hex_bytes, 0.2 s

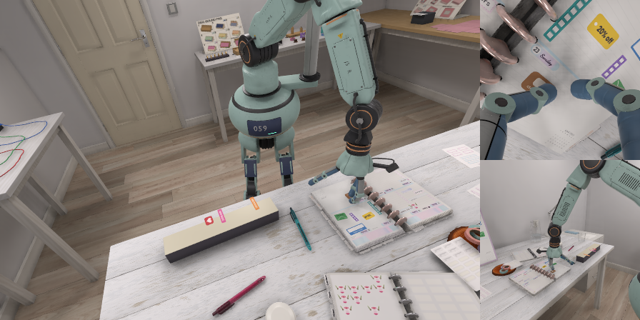R 253 565 489, -6 99 -15, -82 -13 -55, 81, tips 0 -12 147, 18 10 147, -98 57 127. Base. Camera 1353, -9 62 78, 99 14 0

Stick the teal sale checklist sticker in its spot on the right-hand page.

8007D183F8008008006CF800800800800800800800800800800800800
